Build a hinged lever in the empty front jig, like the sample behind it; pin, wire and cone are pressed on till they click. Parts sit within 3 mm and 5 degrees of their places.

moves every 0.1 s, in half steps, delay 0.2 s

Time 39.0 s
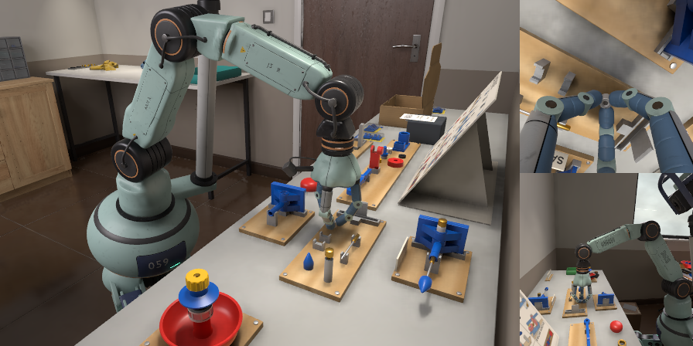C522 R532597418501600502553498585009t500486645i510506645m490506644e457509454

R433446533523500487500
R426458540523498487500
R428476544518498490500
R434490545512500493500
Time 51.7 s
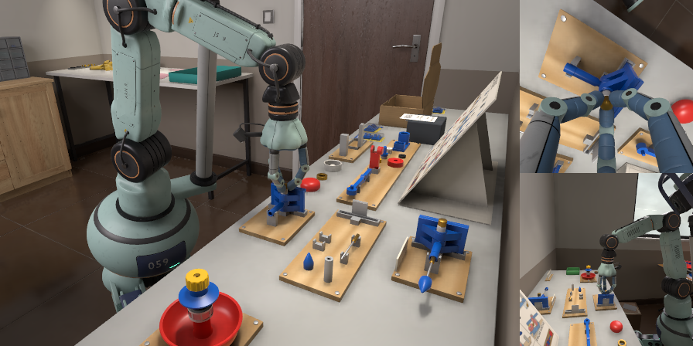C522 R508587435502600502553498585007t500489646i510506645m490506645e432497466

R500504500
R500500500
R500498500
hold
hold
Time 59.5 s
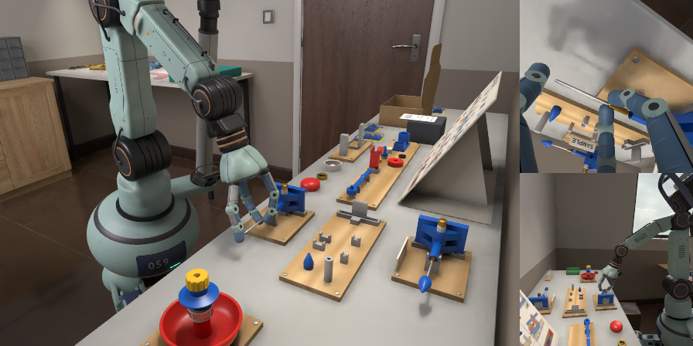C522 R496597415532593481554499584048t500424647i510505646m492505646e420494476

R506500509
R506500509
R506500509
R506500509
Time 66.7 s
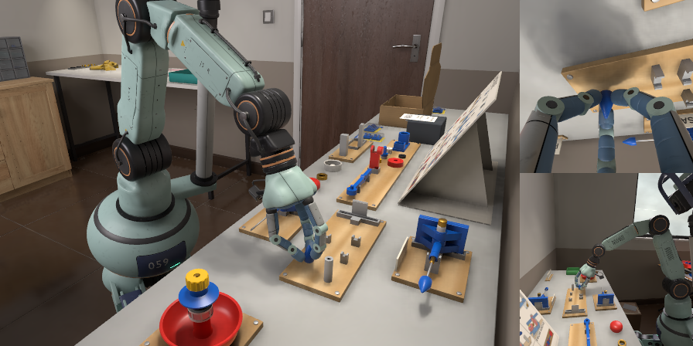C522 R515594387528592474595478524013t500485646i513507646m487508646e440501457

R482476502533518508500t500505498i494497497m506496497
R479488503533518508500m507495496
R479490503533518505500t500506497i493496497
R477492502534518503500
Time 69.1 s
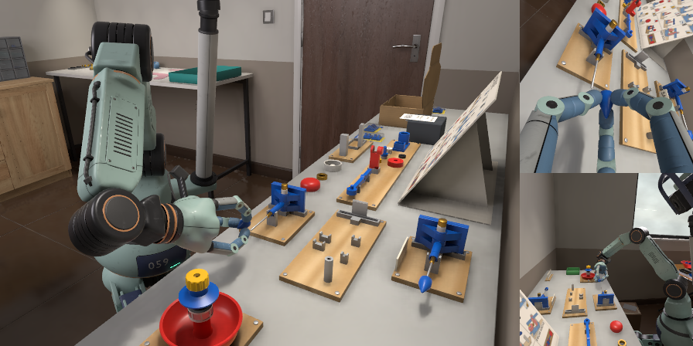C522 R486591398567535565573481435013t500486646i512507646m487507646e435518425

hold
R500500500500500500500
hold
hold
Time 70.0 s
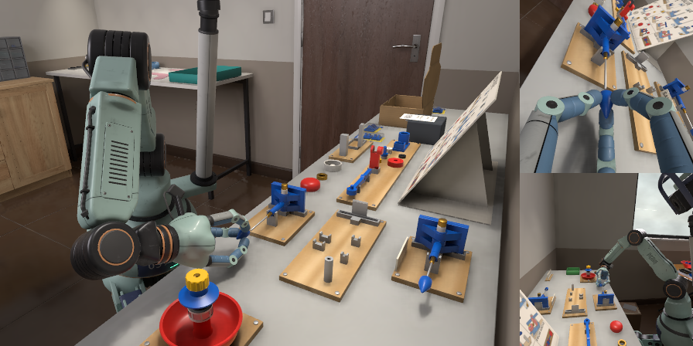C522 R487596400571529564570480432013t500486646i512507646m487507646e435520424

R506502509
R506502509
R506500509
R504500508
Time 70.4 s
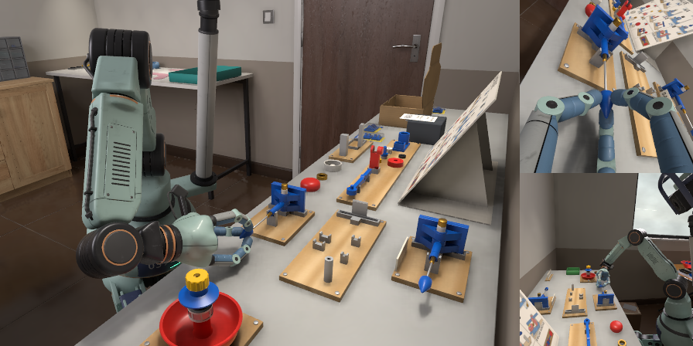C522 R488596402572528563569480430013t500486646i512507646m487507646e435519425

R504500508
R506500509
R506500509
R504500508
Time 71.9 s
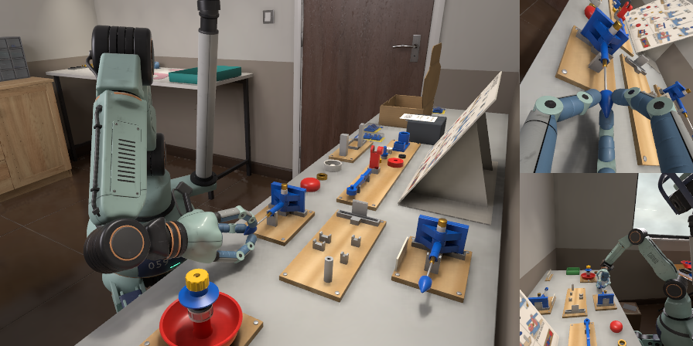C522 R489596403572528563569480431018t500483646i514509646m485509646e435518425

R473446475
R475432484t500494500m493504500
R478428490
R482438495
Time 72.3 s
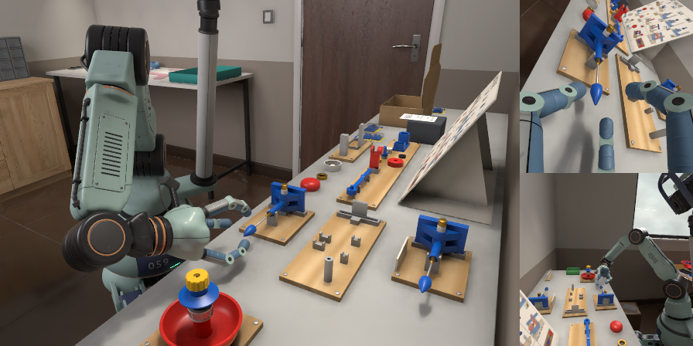C522 R484587398572529563569480430056t500464646i531518646m469518647e432516427

R486456496
R492476497t500499500
hold
hold
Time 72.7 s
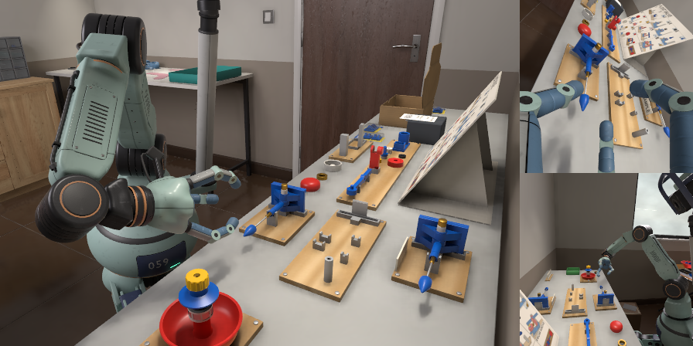C522 R480576396572529563569479431059t500463646i533519646m468519647e431513431

hold
hold
hold
hold
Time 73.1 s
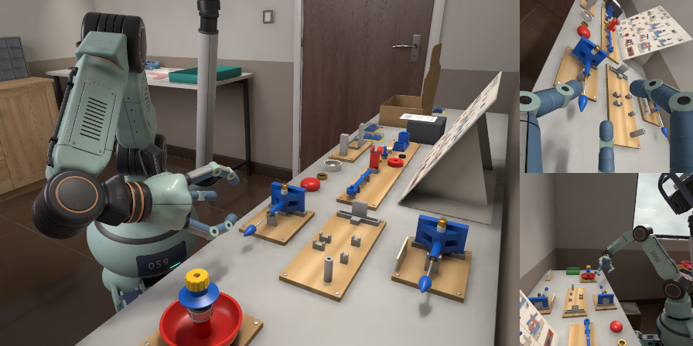C522 R480575396572528563569480431059t500462646i533519646m468519647e431513431

hold
hold
hold
hold
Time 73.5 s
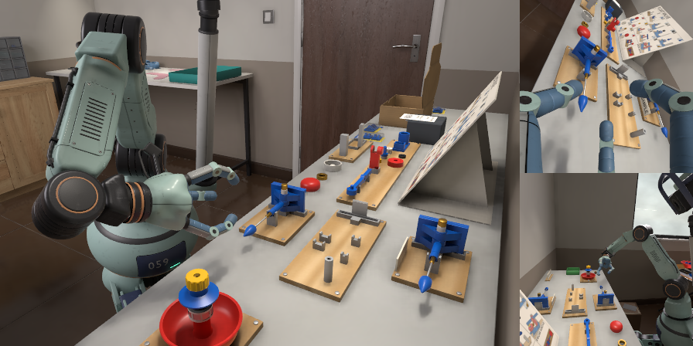C522 R480575396572528563569480431059t500462646i533519646m468519647e431513431

hold
hold
hold
hold
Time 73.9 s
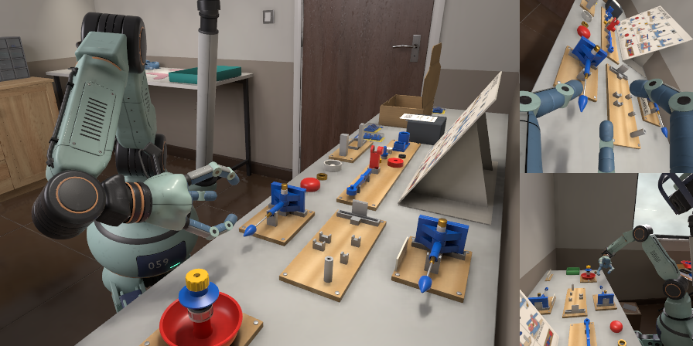C522 R480575396572528563569480431059t500462646i533519646m468519647e431513431

done
